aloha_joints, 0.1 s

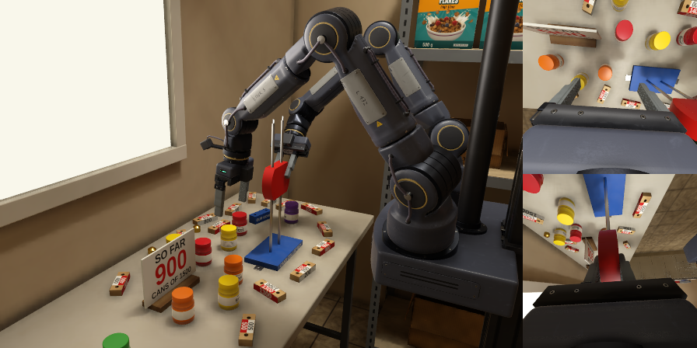R joints -18 40 -19 98 45 52 62, 484 -33 252, 0 67 -74, -100 -1 0, 30. L joints -17 37 -17 95 -15 44 13, 523 191 222, 12 0 -99, 0 -100 0, 107. Torso joints 578. Base. Camera -18 1068 626, 44 -85 -30, -89 -46 1
[-0.291, 0.651, -0.293, 1.657, -0.263, 0.766, 0.225, 0.97, -0.321, 0.691, -0.334, 1.714, 0.791, 0.914, 1.078, 0.27, 0.578, 0.000, 0.000, 0.000]

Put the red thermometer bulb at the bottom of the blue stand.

[-0.291, 0.651, -0.293, 1.657, -0.263, 0.766, 0.225, 0.97, -0.271, 0.756, -0.302, 1.725, 0.833, 0.860, 0.996, 0.18, 0.578, 0.000, 0.000, 0.000]
